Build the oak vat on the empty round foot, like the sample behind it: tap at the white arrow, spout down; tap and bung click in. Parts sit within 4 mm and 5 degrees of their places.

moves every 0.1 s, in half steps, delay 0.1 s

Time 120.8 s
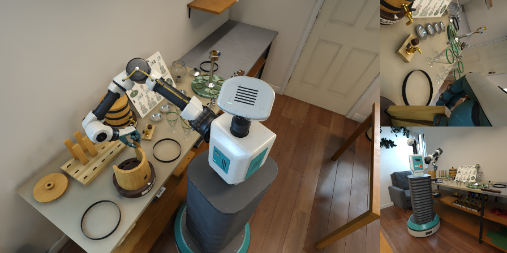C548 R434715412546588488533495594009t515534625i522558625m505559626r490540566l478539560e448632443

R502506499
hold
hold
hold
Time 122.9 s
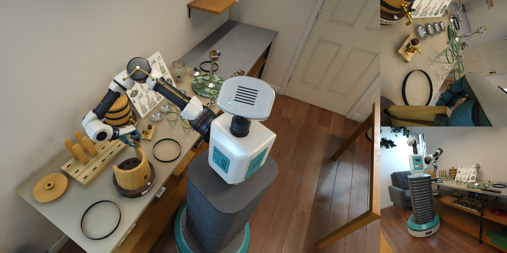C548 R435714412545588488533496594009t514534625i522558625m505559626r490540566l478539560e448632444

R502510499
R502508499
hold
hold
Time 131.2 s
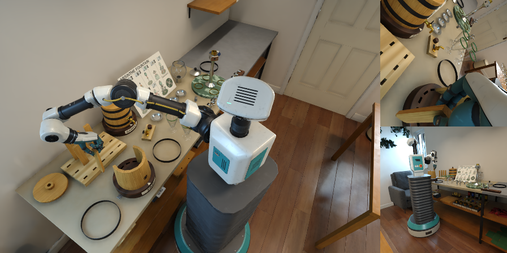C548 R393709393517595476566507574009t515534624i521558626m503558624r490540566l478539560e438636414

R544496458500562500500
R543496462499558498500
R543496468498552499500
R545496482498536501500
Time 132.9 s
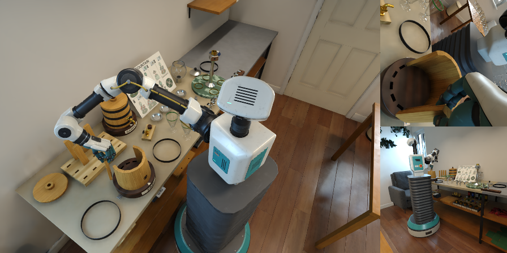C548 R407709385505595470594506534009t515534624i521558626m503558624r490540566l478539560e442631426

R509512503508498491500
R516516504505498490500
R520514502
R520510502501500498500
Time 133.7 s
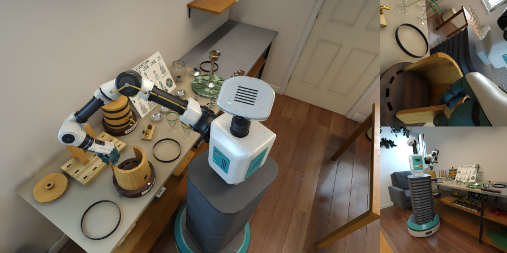C548 R411715386510596474593499535009t515534624i521558626m503558624r490540566l478539560e441633425

R502508501
R502504501
hold
hold
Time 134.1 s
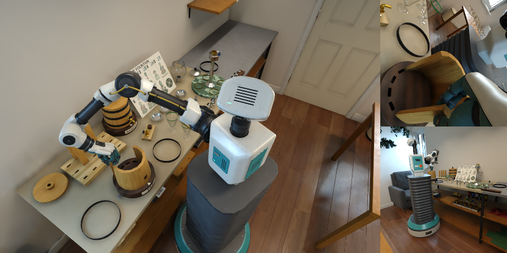C548 R410717386511596474593499536009t515534624i521558626m503558624r490540566l478539560e440634424

hold
hold
hold
R504496499
R503496497
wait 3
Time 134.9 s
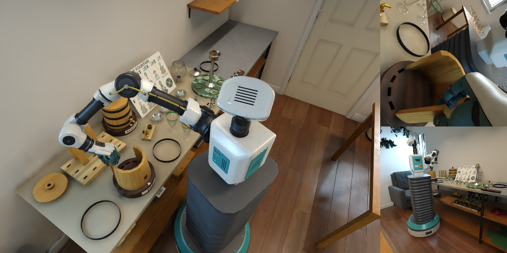C548 R410717386511596474593499536009t515534624i521558626m503558624r490540566l478539560e440634424

R506502500499500502500
R509508502499500504500
R511512501500500506500
R511510501498500507500
hold
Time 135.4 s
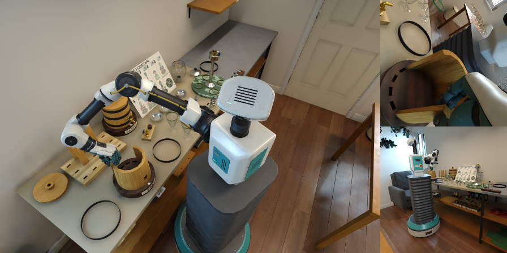C548 R411719386508596474593502536009t515534624i521558626m503558624r490540566l478539560e441634425

R504500501
hold
hold
Rt499501500i500500499m501500501
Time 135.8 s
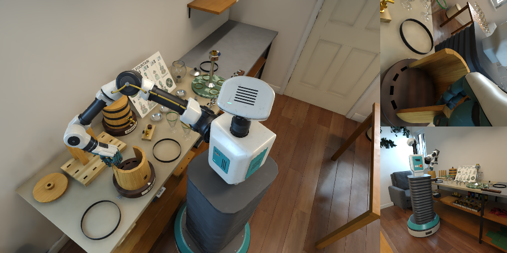C548 R412720386506596473593504536009t515534624i521558626m503558624r490540566l478539560e441634426

R504492501i499500500m500500501
R504476501t500499500i500501500m500501500
R501460502501496502500t500498499i500503500m499503499
R487448512501484504500t500496500i500504500m499505499
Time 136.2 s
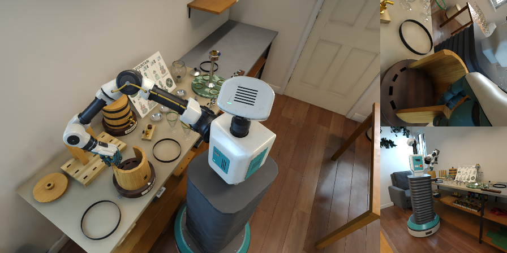C548 R411717386506596473593504536013t515532624i521560626m503560625r490540566l478539560e442632427

R473452523502468506500t500490500i501512500m500511500
R458468534500456506500i502510500m502509501
R451488540500448508500m503506501
R448498543500444508500
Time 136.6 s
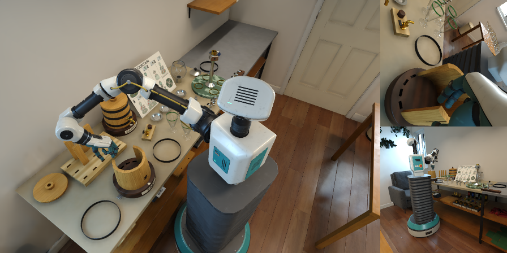C548 R405710392509596474582507557032t515523625i523571626m504570625r490540566l478539560e442630425

R450500542501442510500i501500500
R450500542501442510500
R448500543501442510500
R448500543501442510500
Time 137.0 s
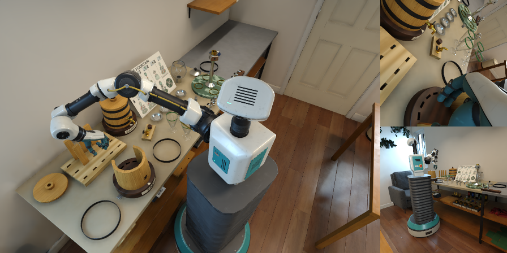C548 R393711402513597479548512587034t515522624i524572626m506571626r490540566l478539560e441631421

R448500543502442512500
R450500542501442510500
R450500542501444510500
R450500542501444510500
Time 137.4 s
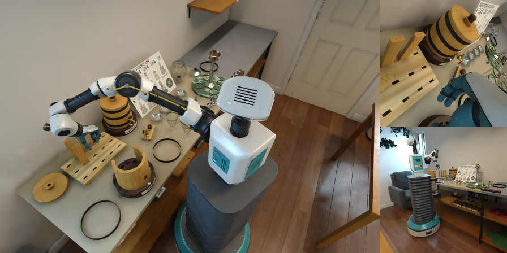C548 R381712411514598485508514599034t515522624i524571626m506571626r490540566l478539560e441631423

R449500540501444510500
R449500540499442511500
R450500542499444511500
R450500542499442511500
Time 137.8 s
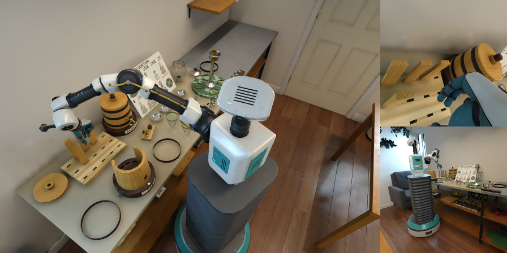C548 R370713420513599490468514594034t515522624i524571626m506571626r490540566l478539560e442632429

R450498542502444512500
R452500542502444512500
R452500542499444511500
R455502539498446509500
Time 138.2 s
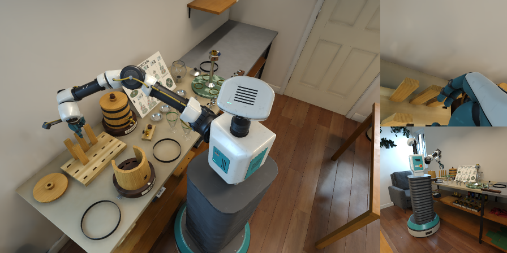C548 R359713428509599495433510573034t515522624i524571626m506571626r490540566l478539560e444635438

R460506535500454508500
R472514525500466508500
R482520516500476506500
R493512506
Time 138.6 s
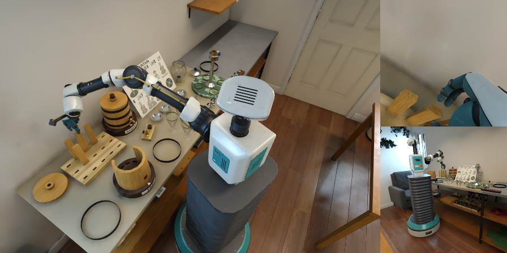C548 R352716434506600497416507553034t515522624i524571626m506571626r490540566l478539560e444640443

R501502502501496502500
R504496501
hold
hold
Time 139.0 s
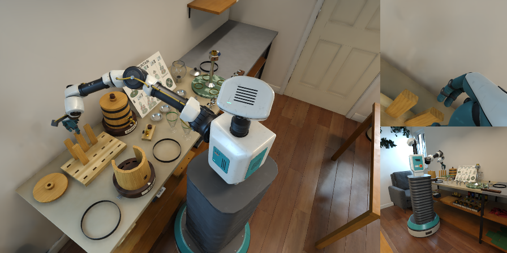C548 R351717435505600497415506552034t515522624i524571626m506571626r490540566l478539560e444641443

R504496499
R504506499
R506522498498500499500
R506534500
R504536501
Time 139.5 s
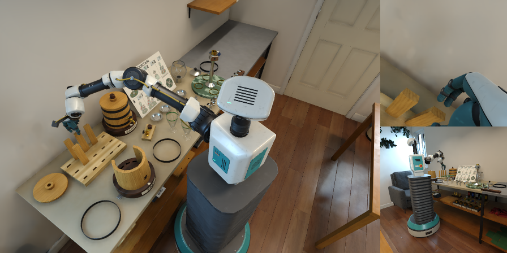C548 R351720434506600497415507552034t515522624i524571626m506571626r490540566l478539560e443641443

R504524499
R506510498
hold
hold
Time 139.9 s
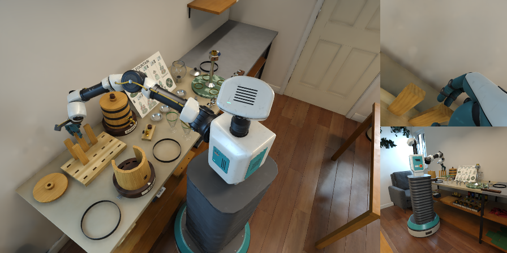C548 R352726435506600496415507552034t515522624i524571626m506571626r490540566l478539560e442644442

hold
hold
Rt501508500i497493500m498494500
Rt502513500i497488500m498487500
Ri498488500
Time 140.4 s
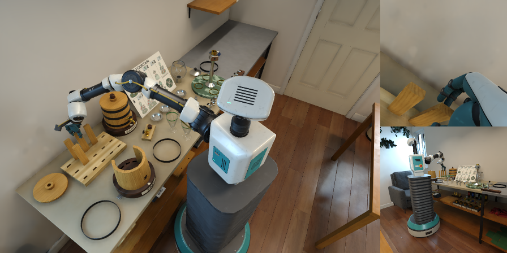C548 R352726435506600496415507552027t515526625i522568626m505568626r490540566l478539560e442644442

hold
hold
Rt500504500i500497499m500497499
Rt499506499i500496498
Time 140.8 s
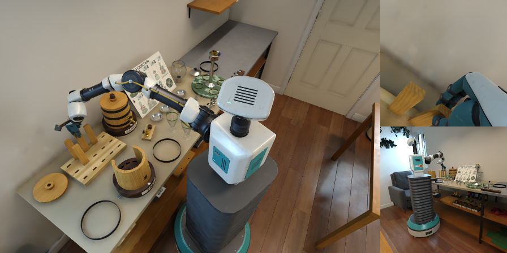C548 R352726435506600496415507552011t516533625i521559626m504559626r490540566l478539560e442644442

Rt499508498i500495497m501496498
Rt499510497i500495497
Rt500511496m501496497
Rt500512495i499494498m500495497
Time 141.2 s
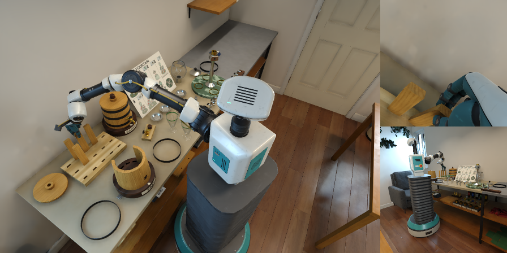C548 R352726435506600496415507552010t516534625i521559625m505559625r490540566l478539560e442644442

hold
hold
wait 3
R506494500
hold
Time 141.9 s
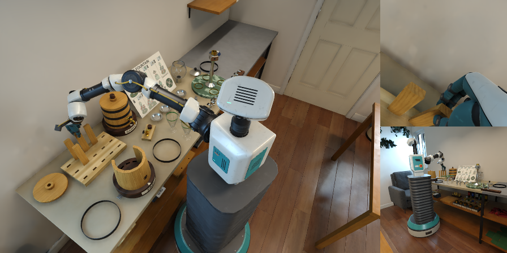C548 R352726435506600496415507552009t516534624i521559625m504559625r490540566l478539560e442644442

hold
hold
R504476499
R504454499500502500500
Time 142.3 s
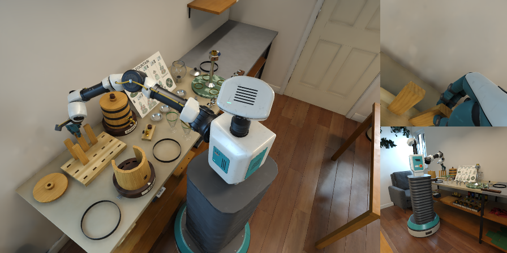C548 R352725435506600496415507552009t516534624i521559625m504559625r490540566l478539560e442643443

R506438498500508500500
R510436497500516500500
R518442490500534500500
R526454484502550499500
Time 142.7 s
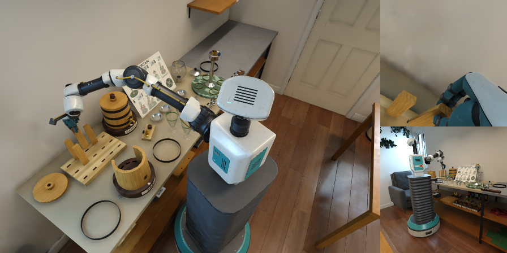C548 R353713434505600495422507562009t516535624i521559625m504559625r490540566l478539560e444638442

R534468475502560499500
R541480471502562499500
R545490470500562500500
R545494470500562500500
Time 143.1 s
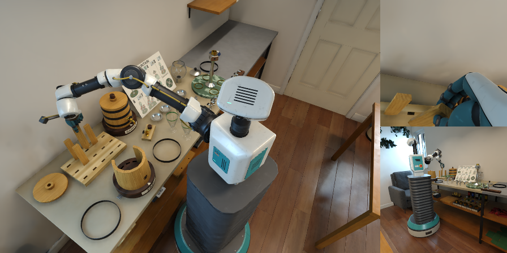C548 R360709428503600494455507589009t516535624i521559625m504559625r490540566l478539560e443633433

R545496470499562498500
R545496468499560498500
R546496467500562500500
R545496468500562500500
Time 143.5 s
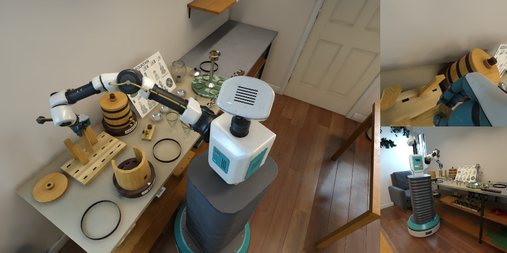C548 R367709423500600493492507599009t516535624i521559625m504559625r490540566l478539560e442632427

R545496468500562500500
R545496468499560498500
R546496465499560498500
R546496465500562500500
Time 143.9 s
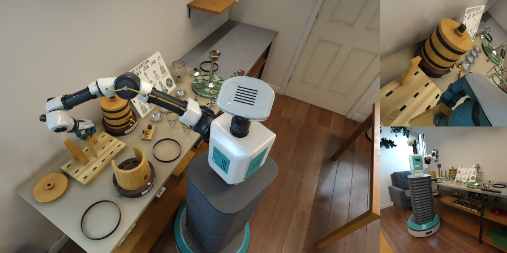C548 R376709416498600494535507594009t516535624i521559625m504559625r490540566l478539560e440633421

R545496468500562500500
R545496468500562500500
R544496466500562500500
R546496465498562501500
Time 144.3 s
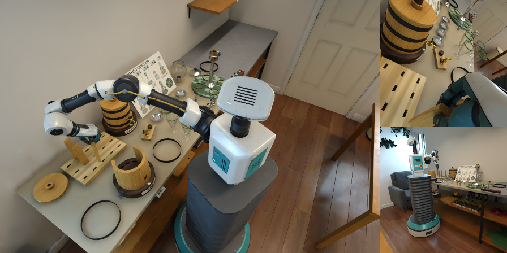C548 R385709409495600496572506570009t516535624i521559625m504559625r490540566l478539560e439635419

R546496465498560501500
R546496465498562501500
R545496463500562500500
R544496466499562498500
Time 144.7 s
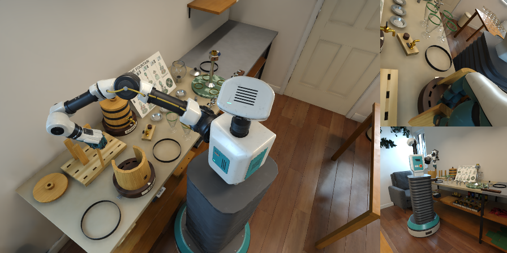C548 R393709402493600498594507533009t516535624i521559625m504559625r490540566l478539560e440634422

R543496468499558498500
R542496473498552501500
R542496481498534501500
R542496487498518501500
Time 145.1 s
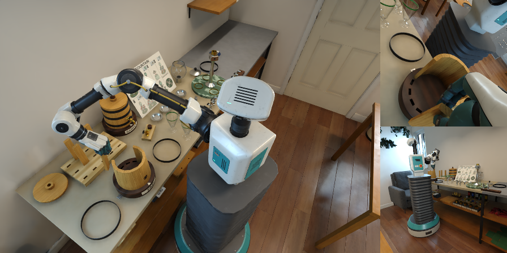C548 R402709396493600501600507493009t516535624i521559625m504559625r490540566l478539560e443632430

R529496493
R513496496500502500500
hold
hold
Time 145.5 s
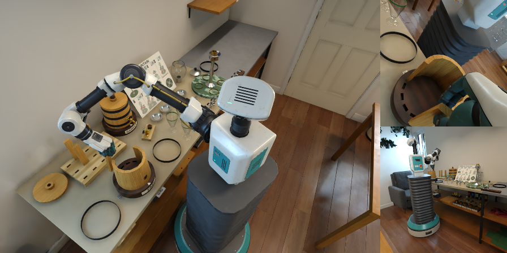C548 R406709395493600501599507490009t516535624i521559625m504559625r490540566l478539560e444631432

hold
hold
R502496501
R502498501
R502498501
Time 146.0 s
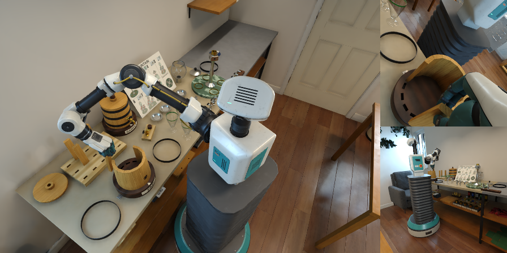C548 R405709395493600501599507490009t516535624i521559625m504559625r490540566l478539560e444631432

hold
hold
R507502504501496496500
R512510505503492489500
R517514501503494489500
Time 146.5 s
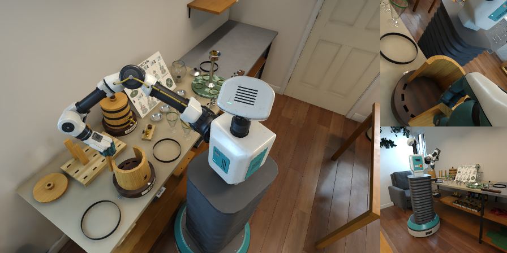C548 R406710396496600501600505492009t516535624i521559625m504559625r490540566l478539560e444631432

R519512494500498494500
R519510494
R514510498
R508510500500500500500
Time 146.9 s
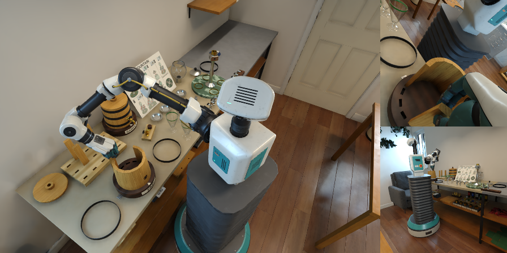C548 R409714395500600501600500493009t516535624i521559625m504559625r490540566l478539560e443633431

R504510499
R502510499
R502508499
hold
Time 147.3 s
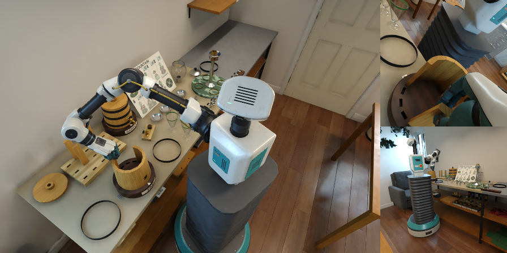C548 R409716395500600501600500494009t516535624i521559625m504559625r490540566l478539560e442634431

R504498501
hold
hold
R506502498501500502500
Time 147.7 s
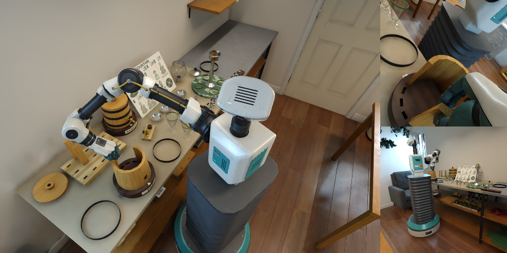C548 R410717395500600501600500494009t516535624i521559625m504559625r490540566l478539560e442634431

R507510496501500504500
R511512497502500506500
R512510498502500506500
R508504500
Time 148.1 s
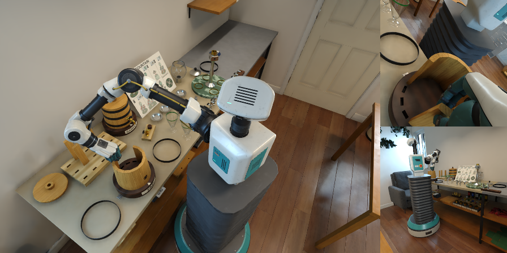C548 R411719395498600502600503494009t516535624i521559625m504559625r490540566l478539560e442634431

R504500499501500502500
hold
hold
R504496501t499501500i500499500m500500501
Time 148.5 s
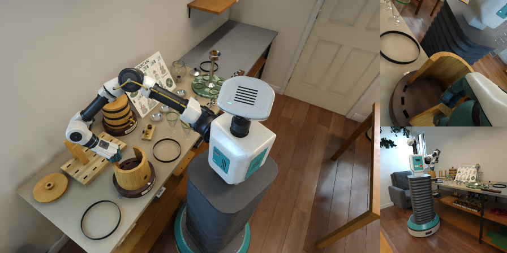C548 R411720395496600503600504494009t516535624i521559625m504559625r490540566l478539560e442634431

R504492501t499500500i500499500m500499500
R502478501t500499500i500501500m500501500
R500460500501496502500t500498499i500503499m500503499
R491450505501480502500t500496500i499505500m500505500
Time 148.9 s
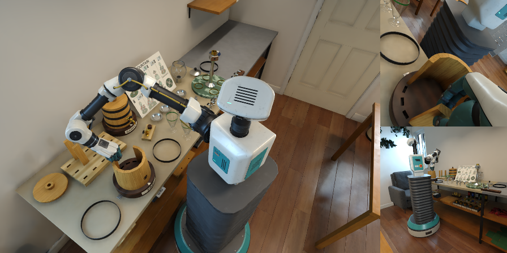C548 R411716395496600503600504494013t515532624i521561625m504560625r490540566l478539560e443632432

R480454508501464502500t500490500i501511500m500510500
R470470511501452504500i502508501m501509501
R466486512501446504500i503505500m502506500
R463496515501442504500
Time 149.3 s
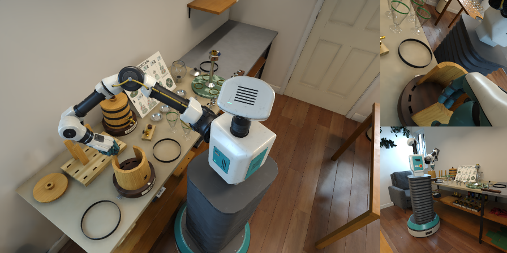C548 R405710397493600501597506525032t515523624i522570625m505571625r490540566l478539560e443629425

R463498515501442504500i501501500
R465500515501442504500
R465500515501442504500
R464500513502442506500
